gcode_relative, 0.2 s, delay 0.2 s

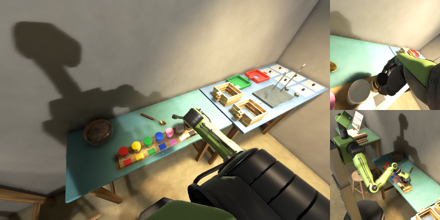R 423 -386 93, 5 -5 -100, 61 -79 7, 38, tips 15 18 124, 24 72 126, 6 71 125, -10 43 56. Base. Head -30 49. Camera 117 -39 701, 57 -33 -75, -50 -87 0

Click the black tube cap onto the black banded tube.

G91 G1 X-0.7 Y-0.4 Z-1.3 A1.7 B0.6 C-3.7 S22.9
